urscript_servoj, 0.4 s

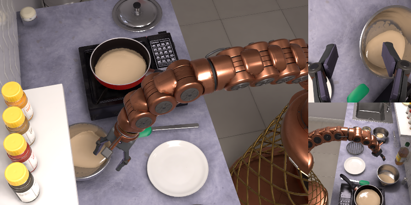R joints 17 16 -14 10 23 20 133, 798 60 173, 45 10 -89, 69 -67 27, 67. Torso joints 615. Camera 794 608 1300, -12 -53 -84, -98 22 1
servoj([0.3011, 0.2756, -0.2392, 0.1799, 0.4025, 0.3567, 2.3209])
rq_move(77)
set_torso([0.615])

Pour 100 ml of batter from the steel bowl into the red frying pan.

servoj([0.2993, 0.2736, -0.2371, 0.1759, 0.4002, 0.3642, 2.3273])
